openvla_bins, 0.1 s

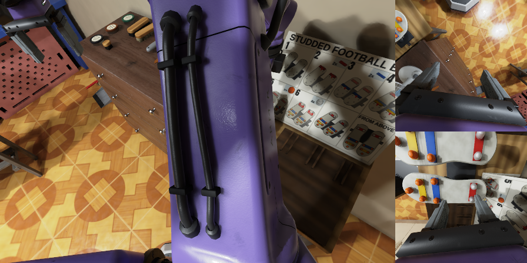R 181 -128 593, 13 54 83, 45 -78 44, 60. L -346 -197 504, 13 55 83, -99 15 5, 94. Base. Camera 681, -13 -55 -83

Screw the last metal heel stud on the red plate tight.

125 133 120 128 128 128 162 128 128 128 128 128 128 255 128 128 128
